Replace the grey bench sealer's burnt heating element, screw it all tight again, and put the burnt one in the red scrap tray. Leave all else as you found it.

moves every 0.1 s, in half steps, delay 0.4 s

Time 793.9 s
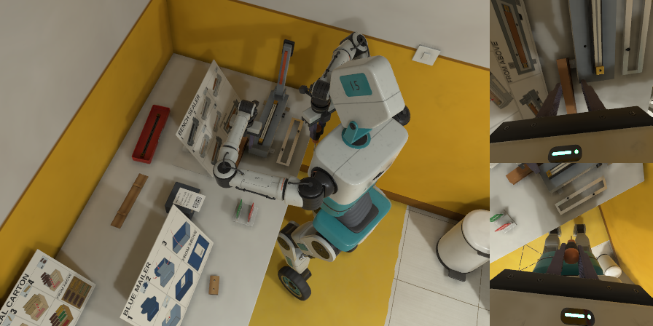C560 R586877501510600497581494558028e617822567 L517935523500600499595500468049e499868451

L496554494
L500544500
L500528500
L500514500
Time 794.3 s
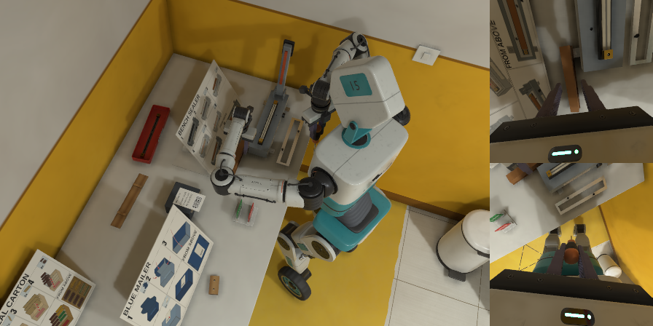C560 R586877501510600497581494558028e617822567 L511938517500600500595500468049e497869444

hold
hold
hold
L500500500500498500497
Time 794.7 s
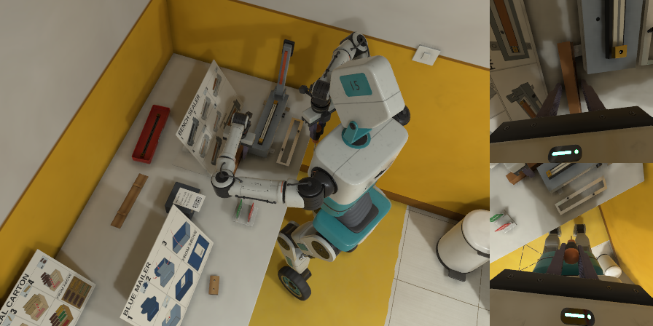C560 R586877501510600497581494558028e617822567 L511946517500600500595500468049e497873443

hold
L500500500500500500500
hold
L500500500500500500497
hold
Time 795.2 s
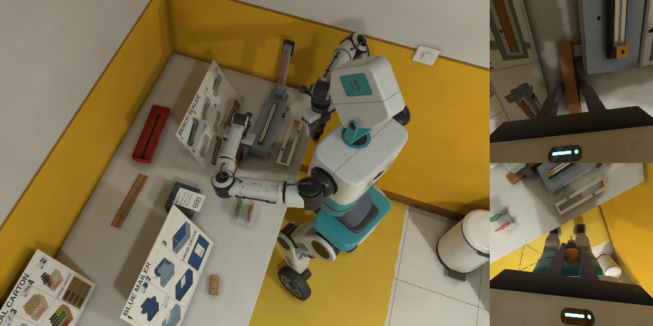C560 R586877501510600497581494558028e617822567 L511947517500600500595500469049e498873443

L500500500500500500497
hold
L500500500500500500497
hold
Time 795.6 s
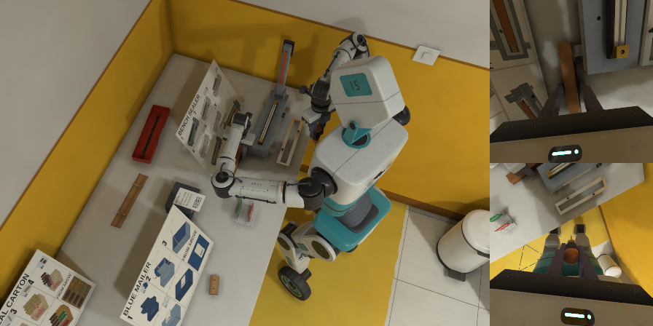C560 R586877501510600497581494558028e617822567 L511947517500600500595500469043e498873443

L500500500500500500497
hold
L500500500500500500497
hold
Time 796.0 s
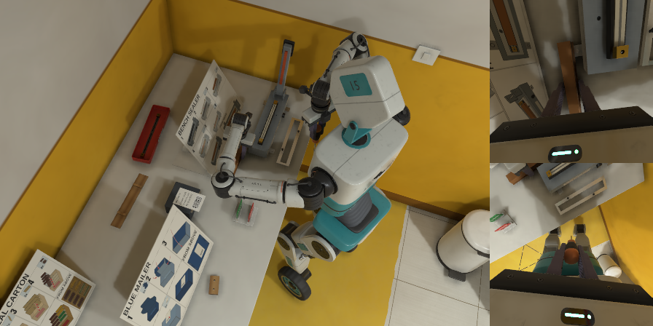C560 R586877501510600497581494558028e617822567 L511947517500600500595500469037e498873443

L500500500500500500497
hold
L500500500500500500497
hold
